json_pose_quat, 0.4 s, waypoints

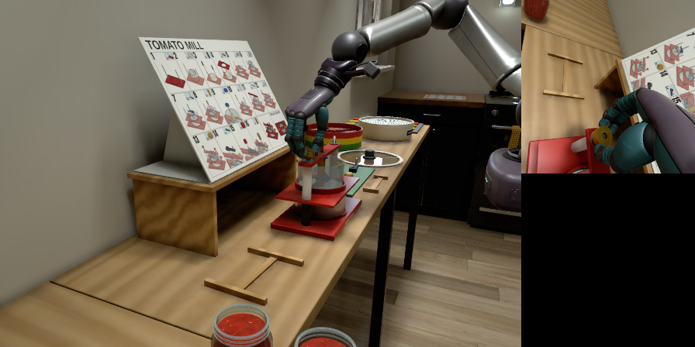R 507 286 186, 0 0 -100, 54 84 0, 19, tips 15 28 124, 24 63 125, 7 61 125, -10 43 56, -22 42 51. Base. Camera 195 1102 395, 44 -85 -29, -89 -46 0
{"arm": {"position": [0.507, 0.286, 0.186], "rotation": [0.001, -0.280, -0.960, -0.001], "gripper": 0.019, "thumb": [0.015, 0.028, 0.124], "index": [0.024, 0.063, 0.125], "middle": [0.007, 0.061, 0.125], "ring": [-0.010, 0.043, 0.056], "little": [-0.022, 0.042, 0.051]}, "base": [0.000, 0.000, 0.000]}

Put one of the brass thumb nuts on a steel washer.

{"arm": {"position": [0.507, 0.285, 0.184], "rotation": [0.001, -0.472, -0.881, 0.004], "gripper": 0.003, "thumb": [0.015, 0.046, 0.119], "index": [0.022, 0.056, 0.123], "middle": [0.006, 0.051, 0.121], "ring": [-0.010, 0.041, 0.057], "little": [-0.021, 0.042, 0.051]}, "base": [0.000, 0.001, 0.000]}
